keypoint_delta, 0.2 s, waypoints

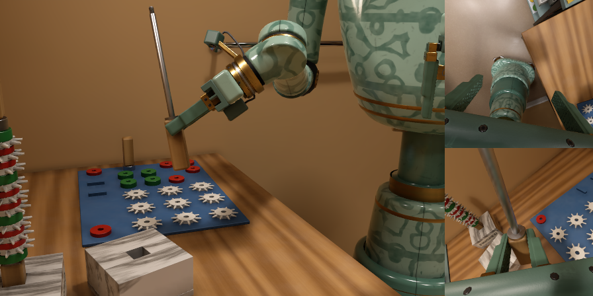R -74 170 712, -81 59 -5, 8 19 98, 25. L 326 111 557, 0 100 0, -95 0 30, 110. Base. Camera 393, 0 28 96, 100 -1 0

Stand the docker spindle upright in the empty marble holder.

R502510490513506486501496436 L500500500 B500500500
